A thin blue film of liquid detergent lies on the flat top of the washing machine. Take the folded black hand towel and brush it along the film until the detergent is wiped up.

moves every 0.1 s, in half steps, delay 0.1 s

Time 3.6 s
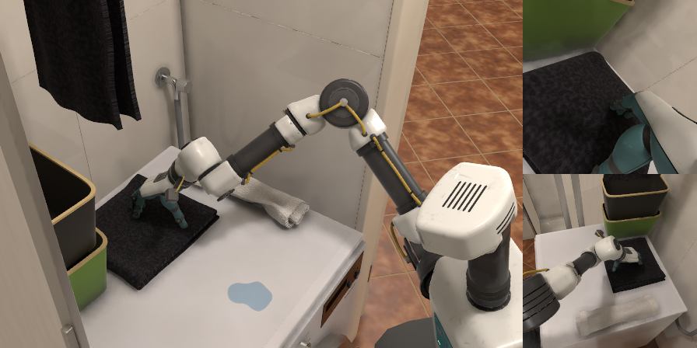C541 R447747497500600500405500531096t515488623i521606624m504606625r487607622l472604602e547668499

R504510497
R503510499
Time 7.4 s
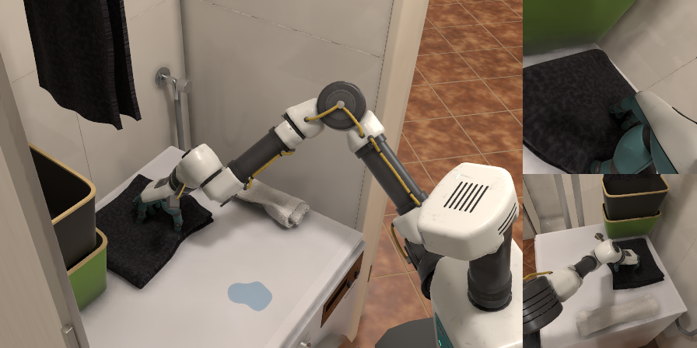C541 R447750497499600500405499531078t515505624i521599626m504598625r488580622l473573610e546670500

Rr500495500l500495500
Rr500495500l500495500
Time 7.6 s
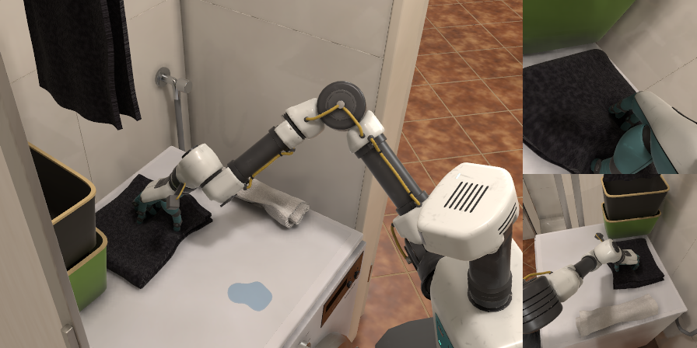C541 R447750497499600500405499531076t515507624i521599626m504598625r488578622l473570610e546670500

Rr500495500l500495500
Rr500495500l500494500
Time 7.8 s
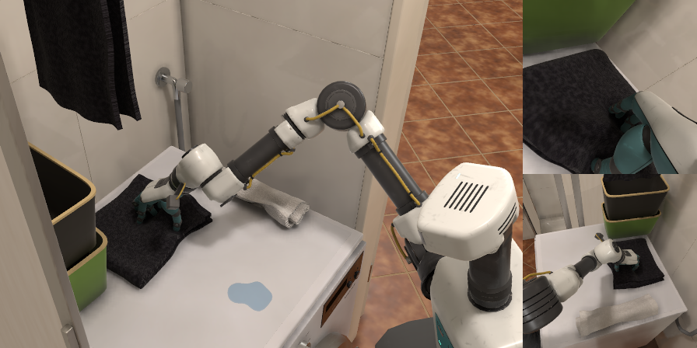C541 R447750497499600500405499531076t515507624i521599626m504598625r488575622l472567610e546670500

Rt501500500r500498500l499498501
Rt501514499i500498500m500495500r500521500l500532497
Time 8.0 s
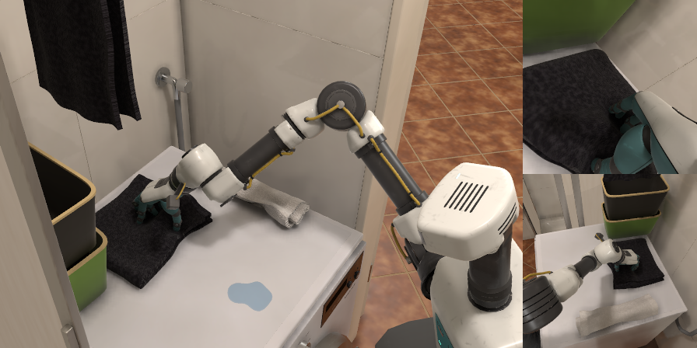C541 R447750497499600500405499531076t515507625i521599626m504598625r488574622l472563610e546670500

Rt502528496i500490502m500491500
Rt503539491i500483502m500487500r500516499l501522496
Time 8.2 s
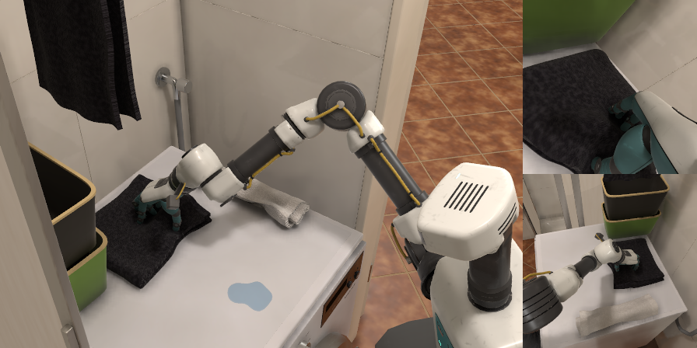C541 R447750497499600500405499531069t515513624i521597627m504596625r488584623l471583611e546670500

Rt503532491i500482501m500486500r500502499l501502499
Rt502521493i500483498m500487499r500494499l500494502
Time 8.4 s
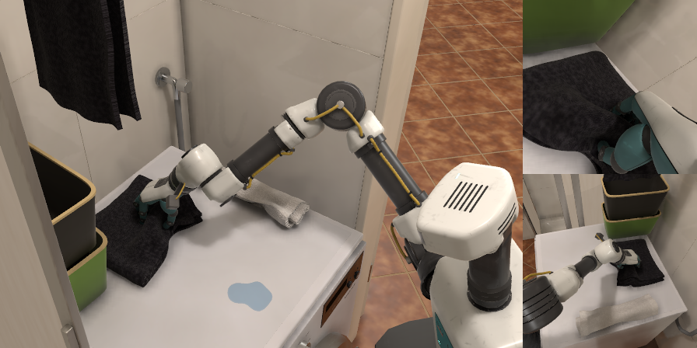C541 R447750497499600500405499531037t517536620i521588628m504589625r488593622l472595607e546670500

Ri500485497m500488499r500492500l500493502
Rt500511496i500484496m500489499r500492500l500493501
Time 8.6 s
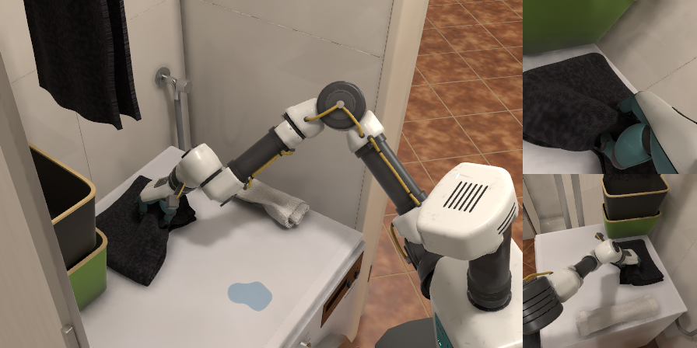C541 R447750497499600500405499532025t519544618i520584628m504583625r488589621l472590609e546670500

Rt500511496i500485497m500489499r500493500l500493500
R506508496t500513495i500484497m500488498r500492500l500493500
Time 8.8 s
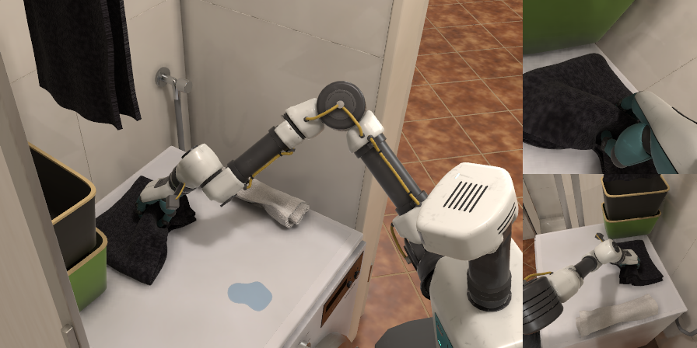C541 R447750497499600500405499532020t519545617i520581626m504580625r488584622l472585609e546670500

Rt500515494i500483496m501486498r500492500l500493500
Ri500483496r500493500l500494500
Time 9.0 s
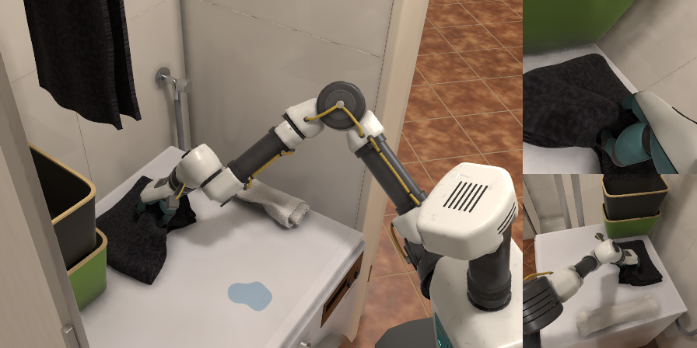C541 R447750497499600500405499532017t519547618i520580626m504578625r488580622l472581609e546670500

Rt499514494m501488498
Ri501483497m500488498r500496500
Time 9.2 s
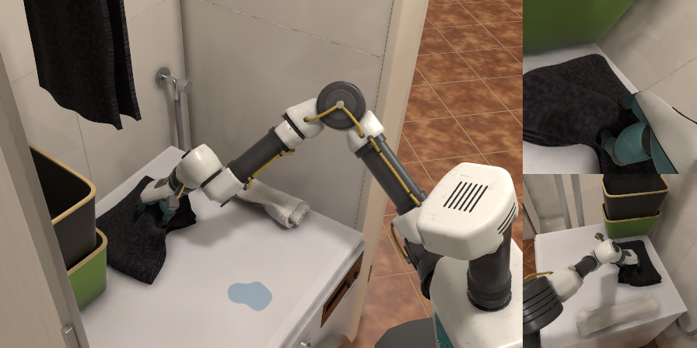C541 R447750497499600500405499532016t520547618i520579625m504577625r488577622l472577609e546670500

R505504498t499515493l500499500
R507494499e498492499
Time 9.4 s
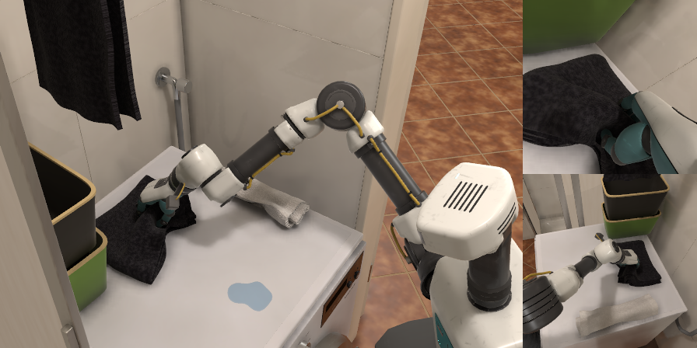C541 R447750497499600500405499531015t520547618i520579625m504576625r488576622l472576609e546670500

R507476499500500500500i500483497m501488497l500499500e500474496
R507454499r500497500l500499500e500454491
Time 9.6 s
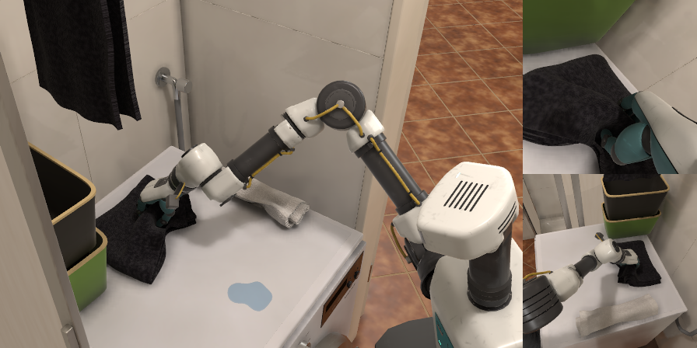C541 R447750497500600500405499531015t520547618i520578625m504576625r488575622l472576609e546670500

R505438498t499516492i500482496m501488497l500499500e499442484
R506436496l500499500e497442479
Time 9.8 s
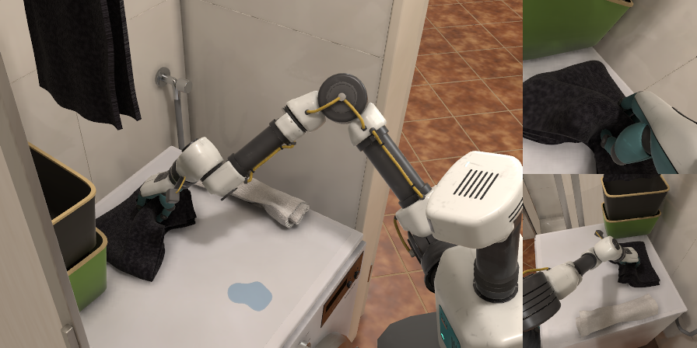C541 R448745497499600500405499531014t520547618i520578625m504575625r488574622l472575609e547665499

R504446497t499517492r500498499l500499500e494448481
R501450498m500489497e493452483
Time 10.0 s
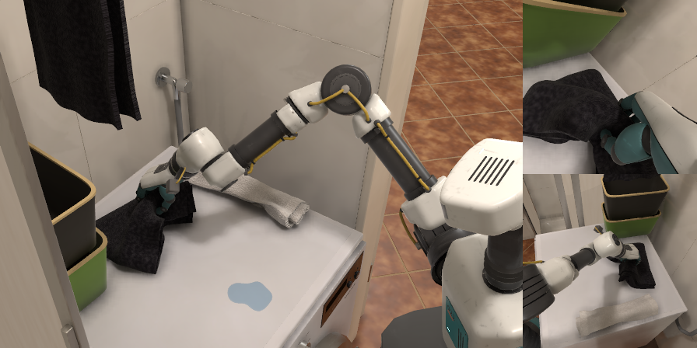C541 R448738497499600500405499531014t520547619i520578625m504574625r487573622l472574609e547659497

R501458498m500488497l500499500e492458485
R501460498t499517491e494460486
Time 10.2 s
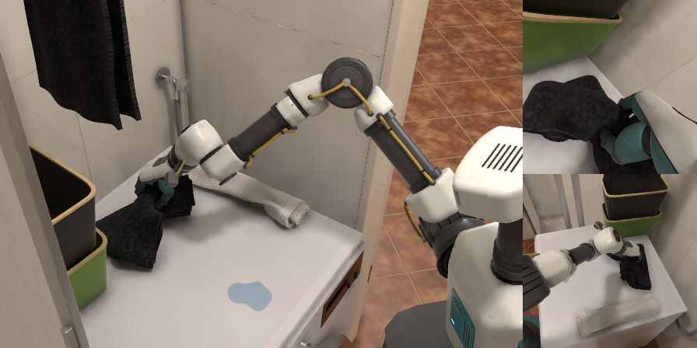C541 R448734497499600500405499531014t520547619i520578625m504574625r487572622l472574609e547654496

R503460499r500498500l500499500e493460487
R503456499t499518491e494458486
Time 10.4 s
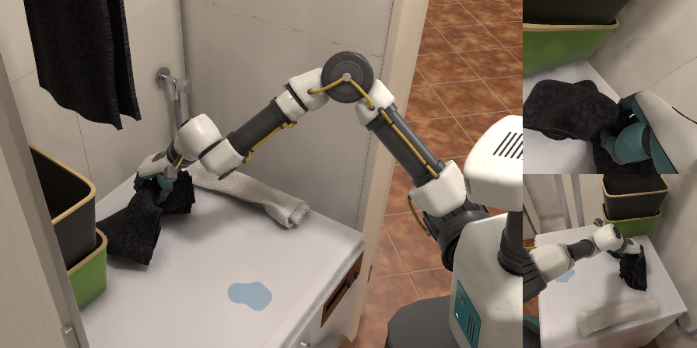C541 R448731497500600500405500531014t520547619i520578625m504574626r487572621l472574609e547650494

R502458496i501482496e490458484
R502470496e488464485
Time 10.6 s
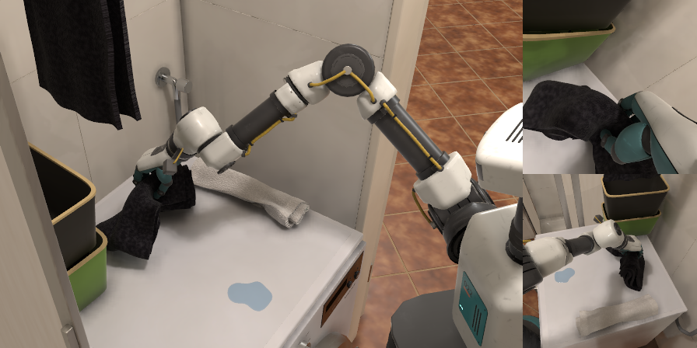C541 R448726497500600500405500531014t520547619i519578625m504574626r487572622l472573609e547645493

R501484498l500499500
R501498498
